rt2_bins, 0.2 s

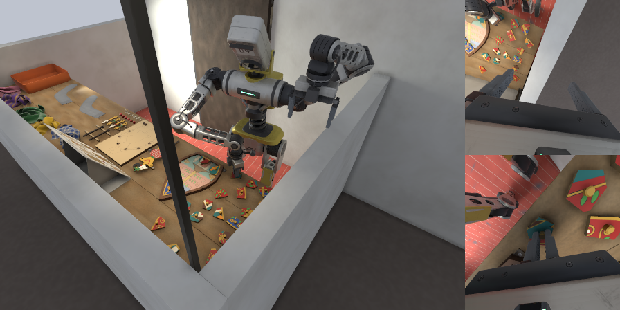R 255 13 27, 0 0 -100, 67 75 1, 11. L 377 339 539, 0 0 -100, 0 100 0, 110. Base. Camera 1062 454 960, -65 -37 -66, -49 87 -1

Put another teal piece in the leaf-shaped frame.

0 128 128 134 128 128 128 254 128 128 128 128 128 128 0 128 128 128
